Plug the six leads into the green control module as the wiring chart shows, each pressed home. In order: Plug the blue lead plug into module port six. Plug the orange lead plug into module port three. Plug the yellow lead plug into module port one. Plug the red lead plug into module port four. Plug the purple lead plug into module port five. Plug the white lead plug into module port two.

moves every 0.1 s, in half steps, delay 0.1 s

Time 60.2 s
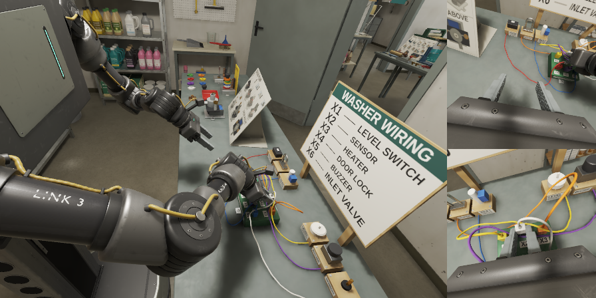C538 R553644368570571511516499401018e491578295 L498620411570570510514501401063e411607459

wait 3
R500500500
hold
hold
R500502500
R499504498
R499508498500498500500
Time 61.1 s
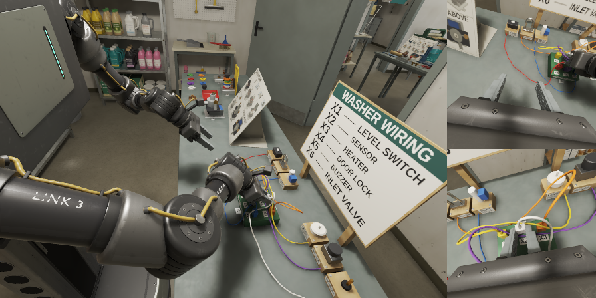C538 R552644368570571511516499401018e490579294 L498620410570570510514501401063e411607459

R499512498
R500516500
R500520500
R500526500
R500532500
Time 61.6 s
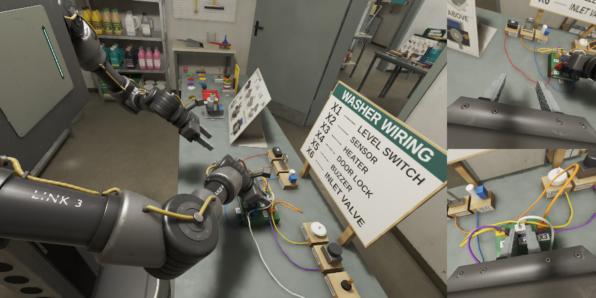C538 R551646368570570511516499401018e490579295 L498620410570570510514501401063e411607459

R502530499
hold
R502510499
R502498499
R500496500
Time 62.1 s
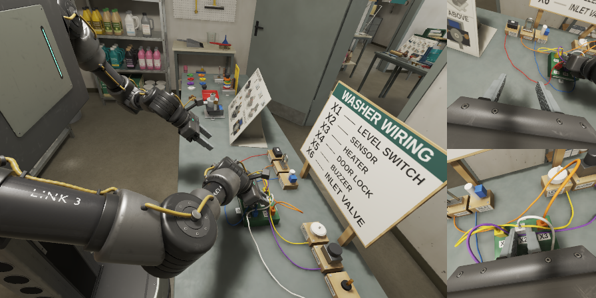C538 R551648368571570511516499401018e490579295 L498620410570570510514501401063e411607459

R500496500
hold
hold
hold
R500498500500500500511
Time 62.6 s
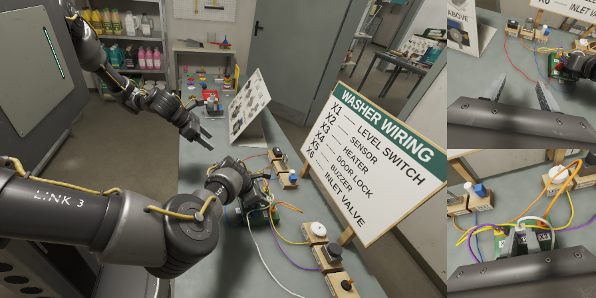C538 R552648368569571511517499401018e490579295 L498620410570570510514501401063e411607459

R500500500
hold
R498498501
R493492499
R483482497
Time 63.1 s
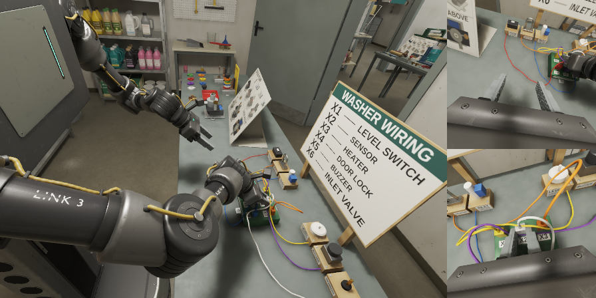C538 R552648368569571511517499401023e490579295 L498620410570570510514501401063e411607459

R467464495
R451448494500500500533
R434434490
R421426490
R420424488
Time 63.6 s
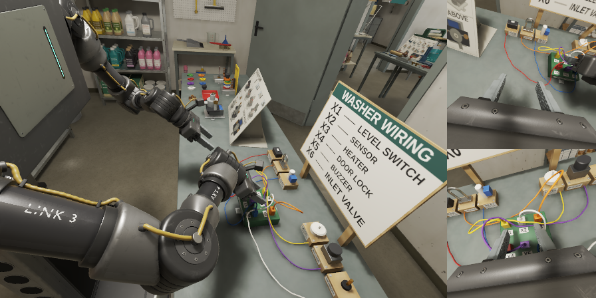C538 R542637366569571511517500401058e489582288 L499620410570570510514501401063e411607459

R422434487
R433448488
R448460491
R464474494
R478486495e473522503
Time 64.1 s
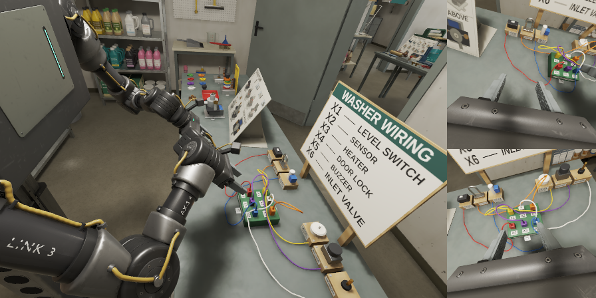C538 R524622364569571512517500401062e472600290 L498620411570570510514501401063e411607459

R489494496e490508498
Re499502498
hold
hold
hold
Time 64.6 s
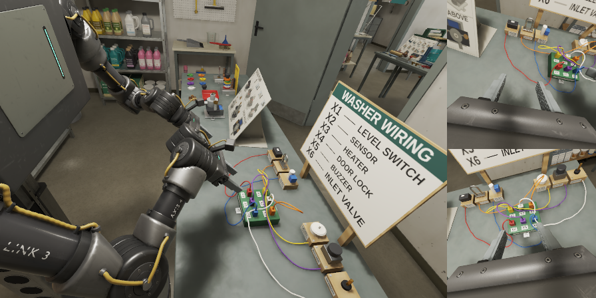C538 R521620363569571511517499401062e469603290 L499620410570570510514501401063e411606459

hold
hold
hold
hold
hold
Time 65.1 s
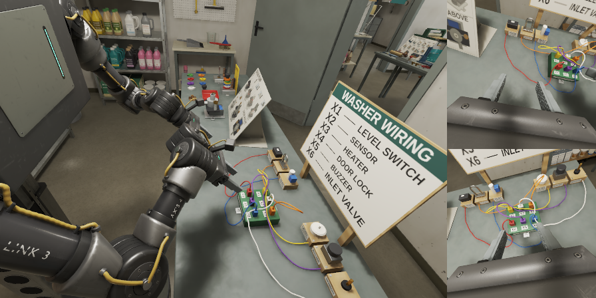C538 R521620363569571511517499401062e469603290 L499620410570570510514501401063e411606459

done
